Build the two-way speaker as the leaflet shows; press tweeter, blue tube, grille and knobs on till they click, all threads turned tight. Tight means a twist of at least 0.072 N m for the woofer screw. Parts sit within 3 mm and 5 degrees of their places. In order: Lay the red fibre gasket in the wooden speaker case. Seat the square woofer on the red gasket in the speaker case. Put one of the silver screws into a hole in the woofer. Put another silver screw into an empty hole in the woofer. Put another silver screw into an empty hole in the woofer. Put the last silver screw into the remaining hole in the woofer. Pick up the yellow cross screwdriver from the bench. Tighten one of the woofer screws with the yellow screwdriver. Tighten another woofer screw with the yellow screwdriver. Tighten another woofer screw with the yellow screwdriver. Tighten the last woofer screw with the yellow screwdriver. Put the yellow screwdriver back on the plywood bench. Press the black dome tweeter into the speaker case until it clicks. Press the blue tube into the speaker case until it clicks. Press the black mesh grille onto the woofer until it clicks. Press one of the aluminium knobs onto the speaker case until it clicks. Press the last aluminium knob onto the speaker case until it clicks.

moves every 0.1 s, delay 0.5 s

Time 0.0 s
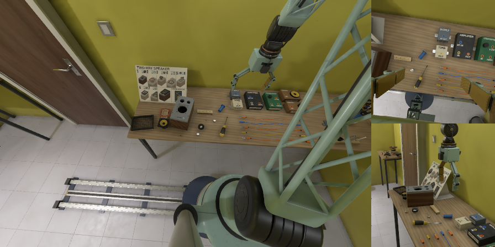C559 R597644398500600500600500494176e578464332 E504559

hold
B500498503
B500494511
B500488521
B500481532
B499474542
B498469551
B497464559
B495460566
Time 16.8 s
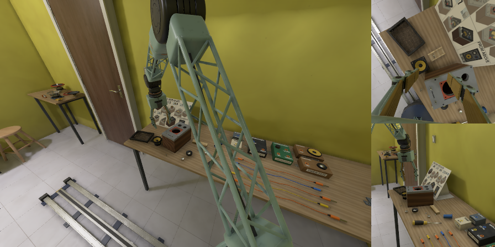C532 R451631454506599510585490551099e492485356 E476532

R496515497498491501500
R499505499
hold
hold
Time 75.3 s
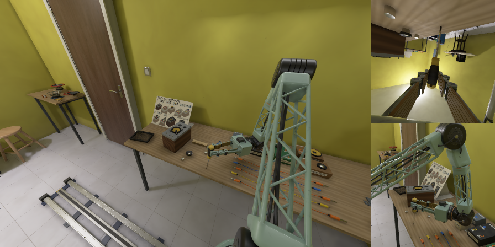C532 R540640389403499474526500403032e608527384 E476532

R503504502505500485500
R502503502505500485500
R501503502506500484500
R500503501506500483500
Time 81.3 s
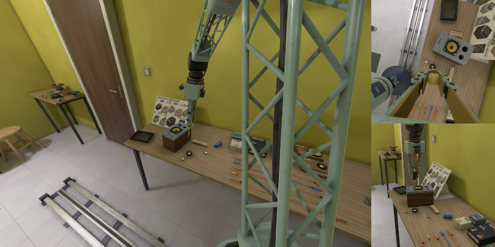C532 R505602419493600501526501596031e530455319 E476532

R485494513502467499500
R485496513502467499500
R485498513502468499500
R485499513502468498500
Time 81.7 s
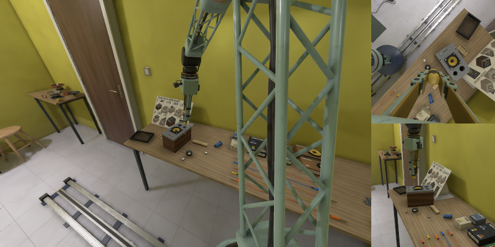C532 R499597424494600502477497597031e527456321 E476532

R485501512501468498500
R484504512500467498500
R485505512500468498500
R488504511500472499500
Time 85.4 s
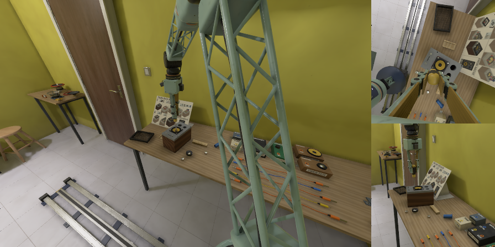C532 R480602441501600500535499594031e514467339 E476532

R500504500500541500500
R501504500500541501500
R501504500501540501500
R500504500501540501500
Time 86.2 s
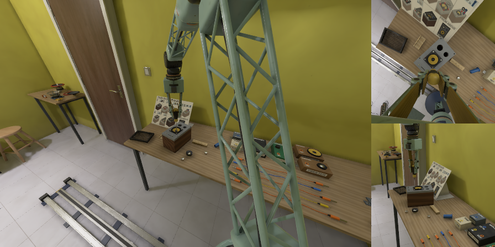C532 R481602440501600500600499497031e514467339 E476532

R500504500501539500500
R500504500501540500500
R500504500501540500500
R500504500501539500500
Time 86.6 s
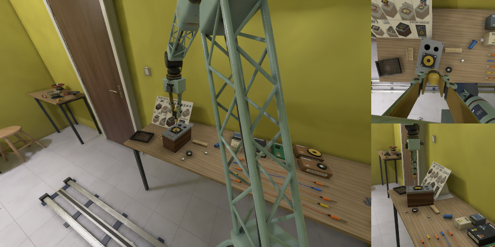C532 R481602440500600499580499440031e515467339 E476532

R500504500501539500500
R499504500501539500500
R499504500501539500500
R499504500501540500500
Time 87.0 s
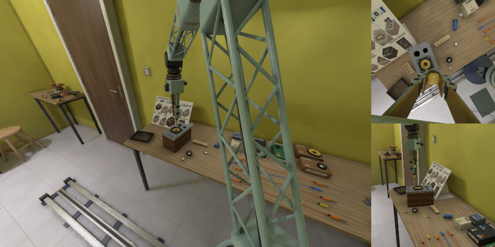C532 R481602440500600500532500405031e515467339 E476532

R500504500501539500500
R500504500501538500500
R500504500501526500500
R500504500500510500500
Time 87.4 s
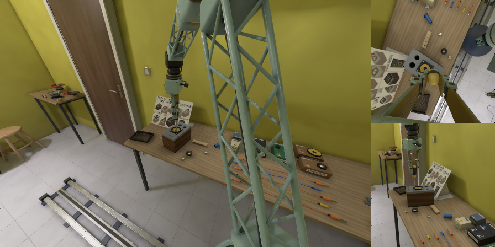C532 R481602440500600500473500404031e515467339 E476532

hold
hold
R500499500
R500496500
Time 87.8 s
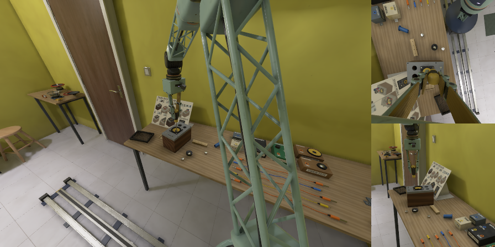C532 R481602439500600500424500436031e515467339 E476532

R500495500
R500497500500497500500
R500500500500483500500
R501500500500468500500
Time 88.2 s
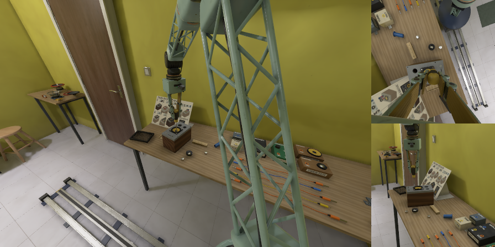C532 R481602439500600500418500442031e515467339 E476532

R501500500500462500500
R501499500500461500500
R501500501500462499500
R501500501500461499500
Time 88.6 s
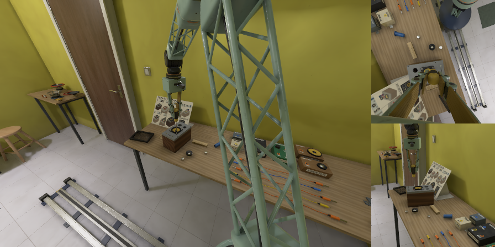C532 R481601439500600500422500438031e515466338 E476532

R500500501500461500500
R500499500500461500500
R500500501500461500500
R500500501500461500500
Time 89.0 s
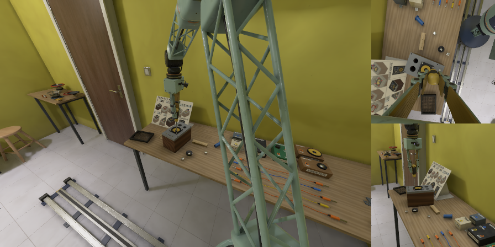C532 R481601439500600500469500405031e515466338 E476532

R500500501500461500500
R500499500500461500500
R500500501500461500500
R500500501500461500500
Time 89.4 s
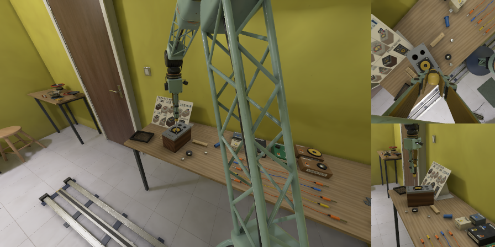C532 R481601440500600500529500404031e515466338 E476532

R499500501500461500500
R499499500500461500500
R499500500500461500500
R500500500500461500500
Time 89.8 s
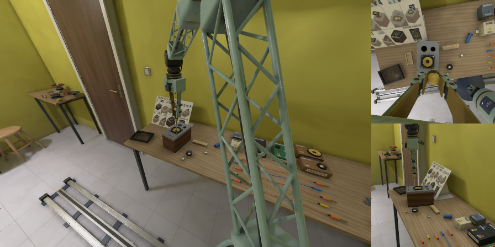C532 R481601440500600500578500438031e515466338 E476532

R500500501500461500500
R499500500500461500500
R499500500500460500500
R499499500500461499500
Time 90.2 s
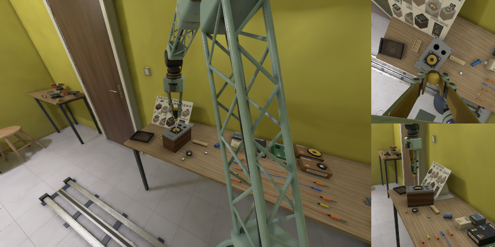C532 R481601440500600500600500494031e515467338 E476532

R499499500500461500500
R499500500500461500500
R500500500500461500500
R499500500500461500500
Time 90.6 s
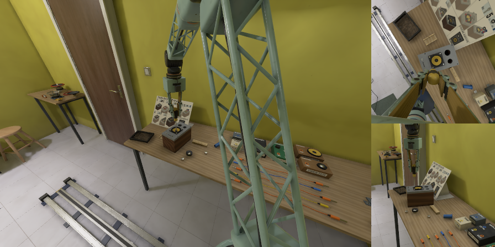C532 R481601440500600500585500553031e515467339 E476532

R500500499500461500500
R500500499500461500500
R500500499500461500500
R500500500500461500500
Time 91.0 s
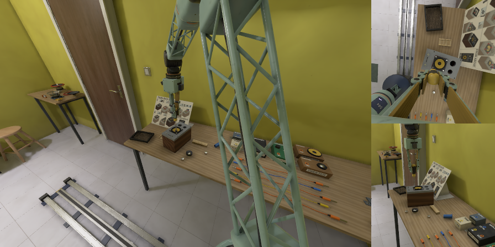C532 R480601440500600500540500592031e514467339 E476532

R500499500500462500500
R500500499500474500500
R500502499
R500504500500499500500
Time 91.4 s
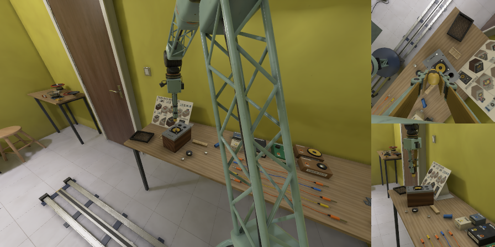C532 R480601440500600500480500598031e514467339 E476532

R500505500
R500504500500513500500
R500503500500530500500
R500503501500538500500
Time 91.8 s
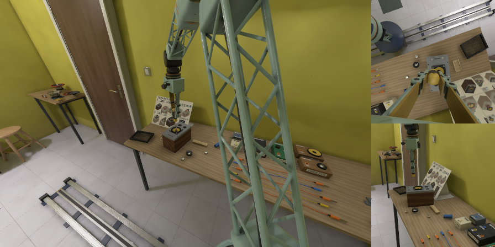C532 R480601440500600500438500579031e514467338 E476532

R500503501500540500500
R501503500500540500500
R501502500500540501500
R501502500500540501500
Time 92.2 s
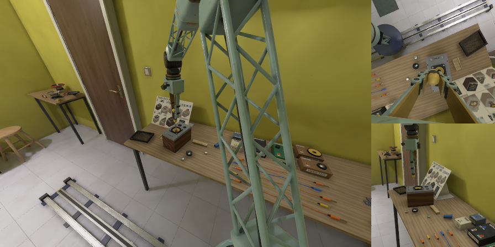C532 R480602440500600500450500587031e514467339 E476532

R500502501500540500500
R500502500500540500500
R500502500500540500500
R501502500500539501500
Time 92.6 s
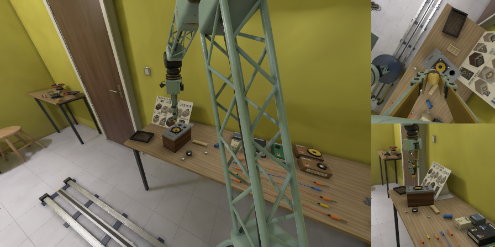C532 R480602440500600500509500600031e514467339 E476532

R501502500500539501500
R501502500500540501500
R500502500500540500500
R500502500500540500500
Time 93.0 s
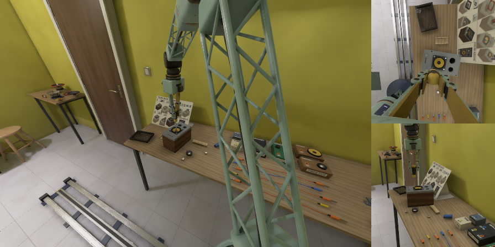C532 R481602440501600500565499576031e514467339 E476532

R500502500500540500500
R500502499501540501500
R500502500501540501500
R500502500501540501500
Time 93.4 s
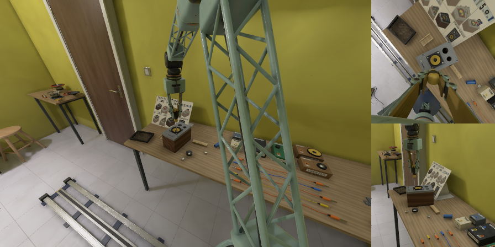C532 R481603440500600500597500526031e514467339 E476532

R500502500500539500500
R500502499501539500500
R500502499501540500500
R500502500500540501500
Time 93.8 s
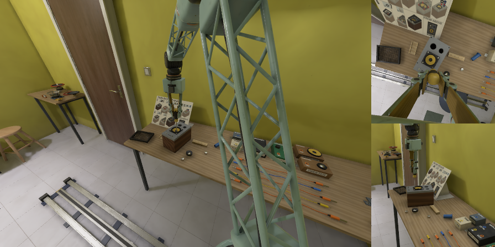C532 R481603440500600500594500465031e514467339 E476532

R500502500500540501500
R500502499501539500500
R499502499501539500500
R499502500500540500500
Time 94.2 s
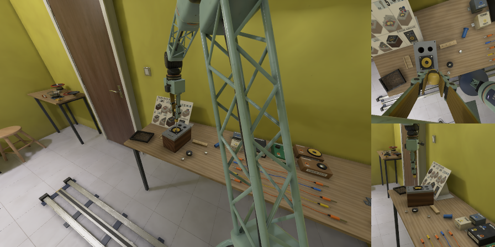C532 R481603440501600500557500418031e514467339 E476532

R499502500500540500500
R499502500501539500500
R500502500501539500500
R500502500501540500500
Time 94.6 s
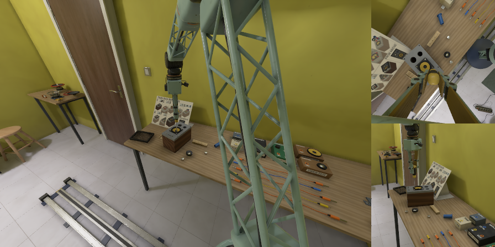C532 R481603440500600500499500400031e515467339 E476532

R500502500501529500500
R500502500501513500500
hold
hold
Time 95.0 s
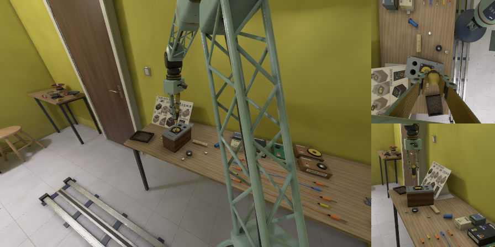C532 R481603440500600500442500419031e514467339 E476532

R500499500
R500495500
hold
R500497500500497499500
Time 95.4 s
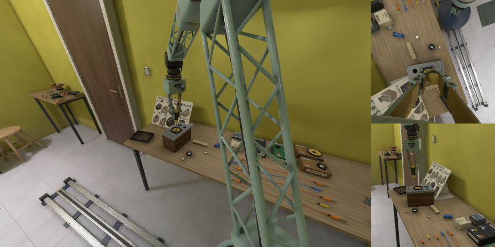C532 R481603439500600500418500443031e515467339 E476532

R500500500500482499500
R500500500500468500500
R501500500500462500500
R501500500499461500500
R501500500499461500500
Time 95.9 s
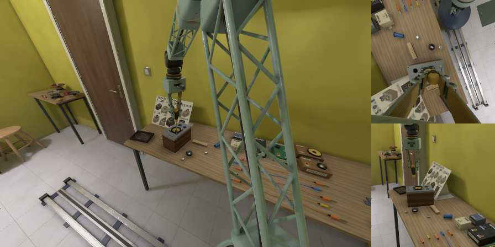C532 R481601439500600501418500443031e515466338 E476532

R501500501500461500500
R500499501500461500500
R500499500500461500500
R500500500500461500500
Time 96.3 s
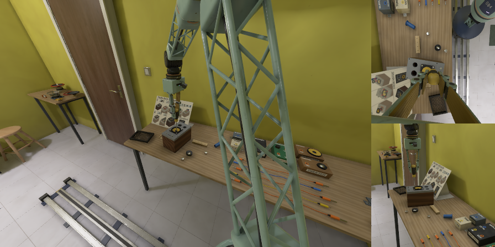C532 R481601439500600501442501419031e515466338 E476532

R500500501500461500500
R500500501500461500500
R500500501500461500500
R500499501500461500500
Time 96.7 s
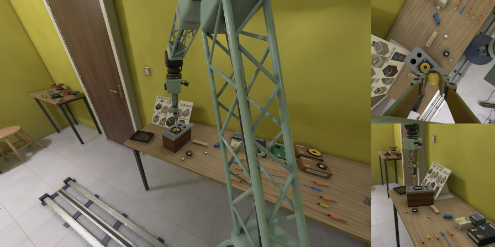C532 R481601440500600500506500400031e515466338 E476532

R500500501500461500500
R499500501500461500500
R499500501500461500500
R499500500500461499500
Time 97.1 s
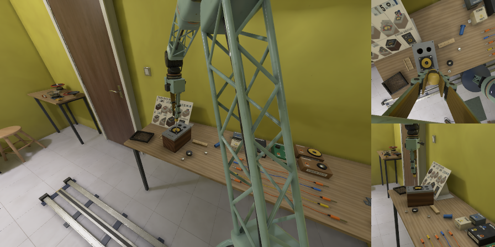C532 R481601440500600500562500422031e515467338 E476532

R500500500501460500500
R499499500501461500500
R500499500500461500500
R499500500500461500500
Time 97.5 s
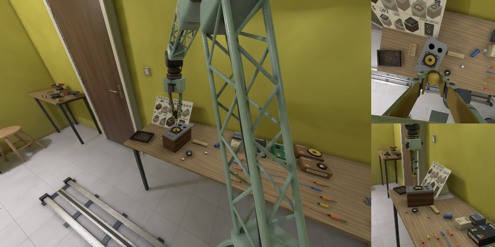C532 R481601440500600500596500472031e515467339 E476532

R500500501500461500500
R499499500500461500500
R499500500500461500500
R499500499500461500500
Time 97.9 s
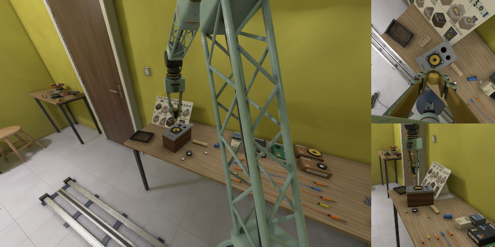C532 R481601440500600501595500532031e515467339 E476532

R500500499500460499500
R500499499500461499500
R499500500500461500500
R500500500500461500500
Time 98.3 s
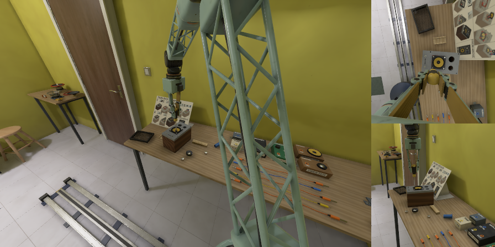C532 R480601441500600500559500580031e515467339 E476532

R500500500500461500500
R500499499500462500500
R500500499500474500500
R500502499
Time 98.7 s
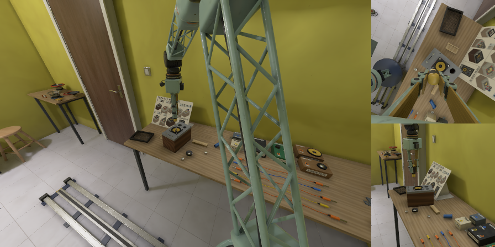C532 R480601440500600500502500600031e514467339 E476532

R500504500
R500506500
R500505500500513500500
R500503501500530500500
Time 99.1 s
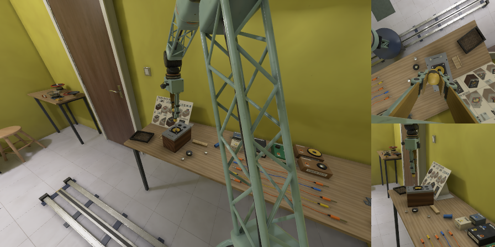C532 R480601440500600500451500587031e514467338 E476532

R500503501500538500500
R500503501500540500500
R501503500500540500500
R501503501500540501500
